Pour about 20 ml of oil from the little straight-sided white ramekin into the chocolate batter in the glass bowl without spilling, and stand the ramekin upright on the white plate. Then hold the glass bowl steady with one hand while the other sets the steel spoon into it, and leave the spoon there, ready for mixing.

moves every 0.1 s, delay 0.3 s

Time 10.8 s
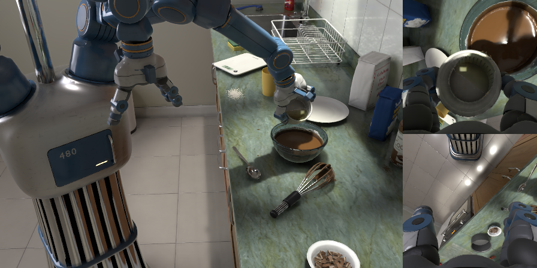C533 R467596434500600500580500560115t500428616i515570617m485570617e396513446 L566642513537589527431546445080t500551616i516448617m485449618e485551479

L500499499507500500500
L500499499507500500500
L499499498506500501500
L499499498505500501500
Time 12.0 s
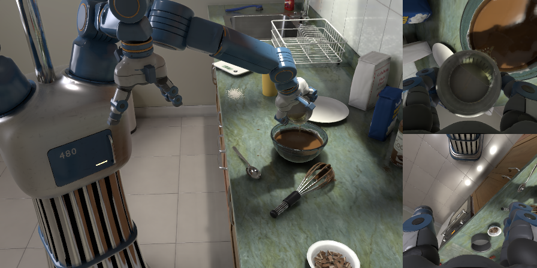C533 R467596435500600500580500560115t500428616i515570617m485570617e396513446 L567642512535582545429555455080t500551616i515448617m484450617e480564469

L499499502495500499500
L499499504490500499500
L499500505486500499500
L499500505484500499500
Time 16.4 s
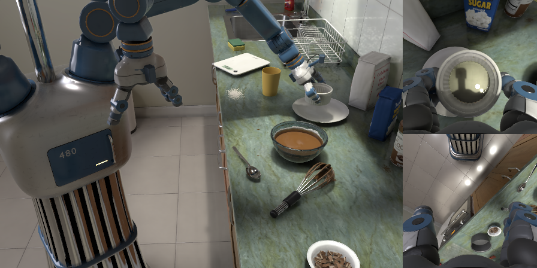C533 R467596435500600500580500560115t500428616i515570617m485570617e396513446 L596651558561577481471499404080t500551616i515448617m485449617e505558551

L506522510500499500500
L504518506
L502514503
L500510502
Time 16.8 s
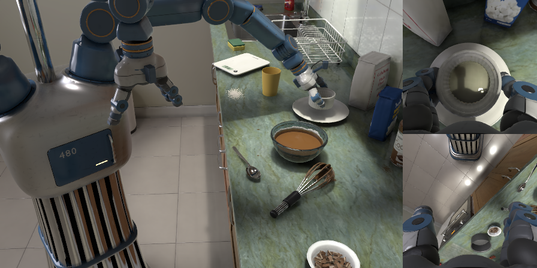C533 R467596435500600500580500560115t500428616i515570617m485570617e396513446 L601661566562577485476500403080t500551616i515448617m485449617e507574552

L499507501
L500504500
L500502500
hold
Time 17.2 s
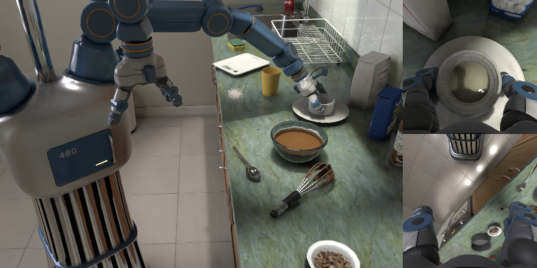C533 R467596435500600500580500560115t500428616i515570617m485570617e396513446 L602667567562577485477500403080t500551616i515448617m485449617e507584552

hold
Lt500488499i499510500m501510500
Lt500492502i499507502m501507502
L500500500t500504504i500500503m501499503
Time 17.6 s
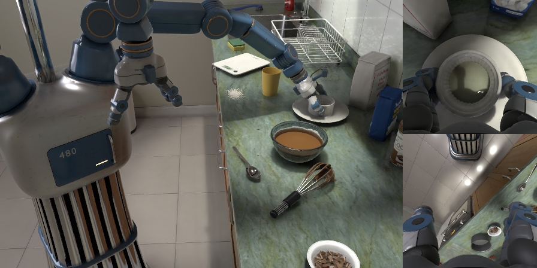C533 R467596435500600500580500560115t500428616i515570617m485570617e396513446 L602668567562577485477500403080t500551616i515448617m485449617e507585553

Lt500513502i500491502m500490502
Lt500517500i500483500m500482500
Lt500516497m500484498
hold
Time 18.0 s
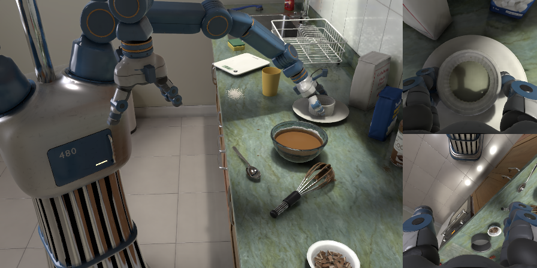C533 R467596435500600500580500560115t500428616i515570617m485570617e396513446 L602668567562577485477500403084t500554618i515447619m485448619e507585553

Li500496498m500495498
hold
L499498500t500499500i500502500m500502500
L498492500t500492500i500507500m500508500
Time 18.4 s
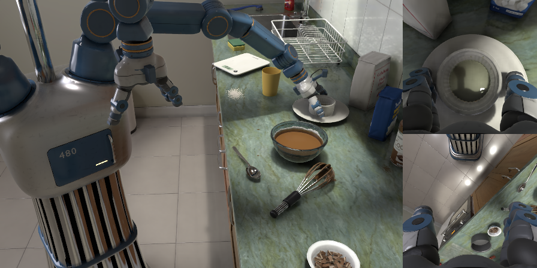C533 R467596435500600500580500560115t500428616i515570617m485570617e396513446 L602668567562577485477500403115t500570616i515431618m485432618e507586553

L496484501t500488500i500512500m500512500
L491472501t500489499i500510499m500511499
L486463500500501501500t500490499i500510499m500510499
L480465495501503502500t500489499i500510499m500511499
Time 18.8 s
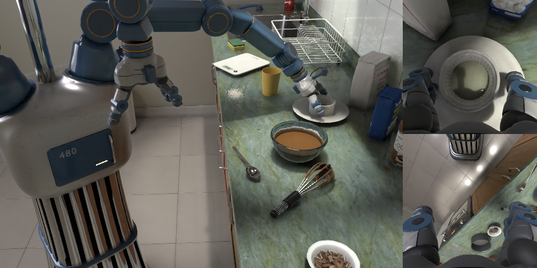C533 R467596435500600500580500560115t500428616i515570617m485570617e396513446 L602666567562577485477500403109t500567617i515435618m485436618e507583553

L474473488501505503500t500488499i500511499m500512498
L469482481501507505500t500488497i500512497m500513496
L467489477502508506500t500487495i500513495m500513494
L466492475502509506500t500487493i500514493m500513494e491470489
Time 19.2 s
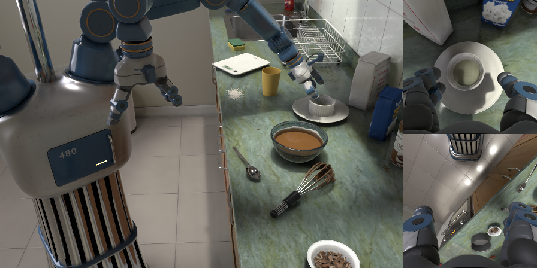C533 R467596435500600500580500560115t500428616i515570617m485570617e396513446 L595652565561578484474501403083t500554616i515447617m485449617e505564554

L465493475502510506500t500488494i500513494m500512495
L465495475503510506500t500489496i500512496m500512497
L465496475503510507500t500489499i500511499m500511499
L465497476504510507500t500494500i500506500m500505500
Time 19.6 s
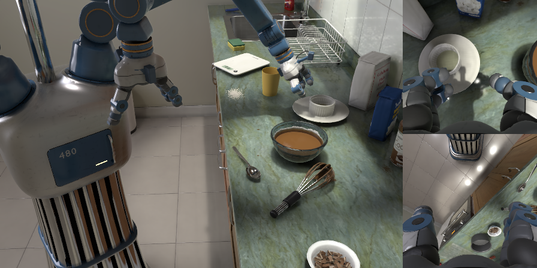C533 R467596435500600500580500560115t500428616i515570617m485570617e396513446 L581647555552583479462500407053t500539610i515462612m485464611e501548551

L465498476504511507500t500495500i500505500m500505500
L465499475504511507500t500498499i500502499m500502499
L465501475505512506500t500495497i500504498m500504498
L466504475505512506500t500499499i500501499m500501499
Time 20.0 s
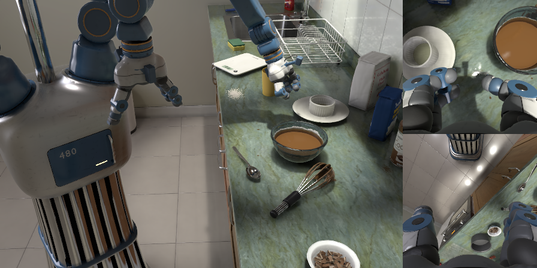C533 R467596435500600500580500560115t500428616i515570617m485570617e396513446 L566645543541588476448501414033t500529608i515473610m485473610e497537546

L466505475506512507500t500496498i500503499m500503499
L466508475507513507500t500494497i500505498m500505498
L467511476507514506500t500493496i500506497m500506497
L468514477508515506500t500501502i500499501m500499501
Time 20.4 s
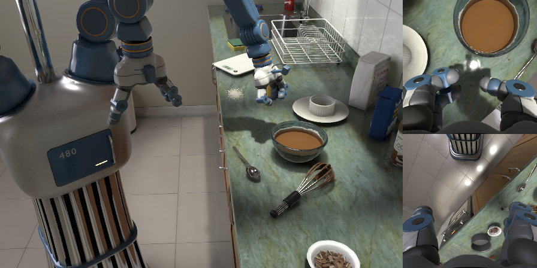C533 R467596435500600500580500560115t500428616i515570617m485570617e396513446 L551646531527593476434500425027t500526607i515475609m485476608e494531540

L469517477509515506500t500504503i500498502
L471521478509515506500
L473525480509516506500
L476527482509515505500
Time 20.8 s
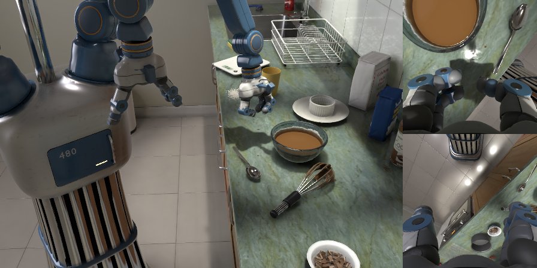C533 R467596435500600500580500560115t500428616i515570617m485570617e396513446 L538651520514598483419501441020t500521605i515479607m485479607e494529529

L480526485509514503500
L486520490507510502500
L491513494504506502500
L496506498502503501500
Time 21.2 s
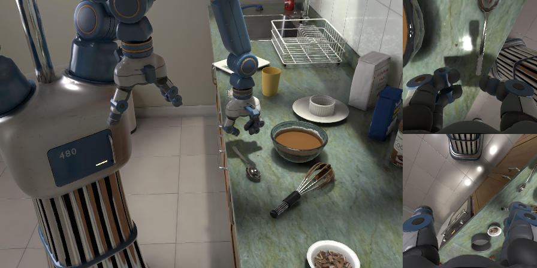C533 R467596435500600500580500560115t500428616i515570617m485570617e396513446 L527662510502600494408500462025t500525607i515477609m485477609e495535514

hold
hold
hold
L500500500
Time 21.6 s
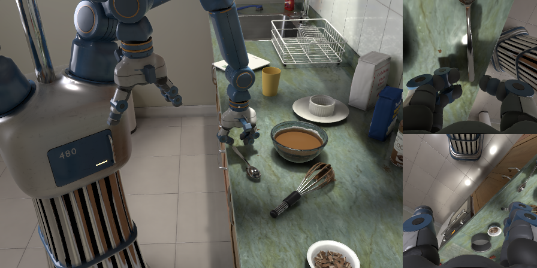C533 R467596434500600500580500560115t500428616i515570617m485570617e396513446 L524667508500600500405500470025t500525608i515477609m485477609e496541505

L499502500
L499505500500501500500
L499506501
L499505501
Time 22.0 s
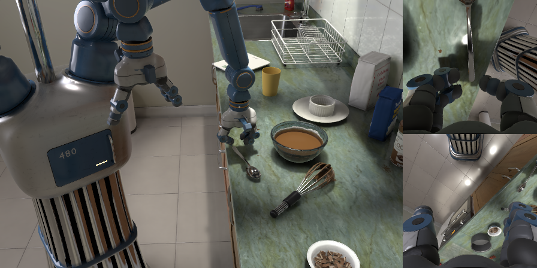C533 R467596434500600500580500560115t500428616i515570617m485570617e396513446 L524667508500600500405500470025t500525608i515477609m485477609e496541505

L499505500
L499505500
L499505500500501500500
L500505500
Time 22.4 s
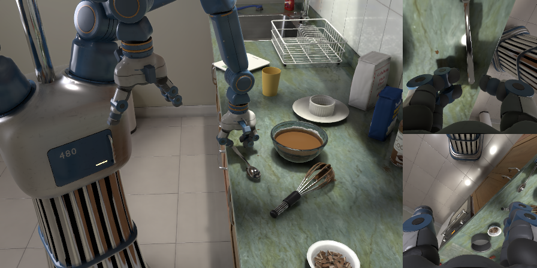C533 R467596435500600500580500560115t500428616i515570617m485570617e396513446 L523670508500600500404500470025t500525608i515477609m485477609e497542505

L500506501
L500506501
L500505500
L500505500
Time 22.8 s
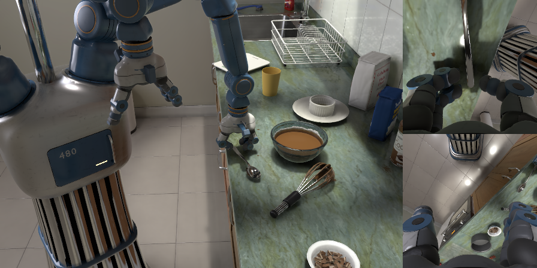C533 R467596435500600500580500560115t500428616i515570617m485570617e396513446 L523672508500600500404500471026t500525608i515477609m485477609e498544505

L499505500
L499505500
L500505501
L500499501
